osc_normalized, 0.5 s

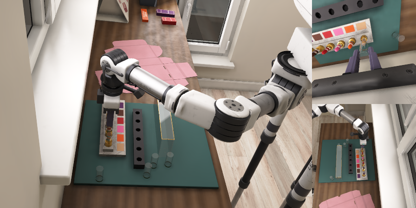R 798 13 956, 1 0 -100, -1 100 0, 23. Base. Camera 803 848 1723, -14 -76 -63, -99 7 13

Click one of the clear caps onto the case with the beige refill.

[-0.007, -0.003, -0.244, 0.000, 0.000, 0.000, 1.00, 0.000, 0.000, 0.000]
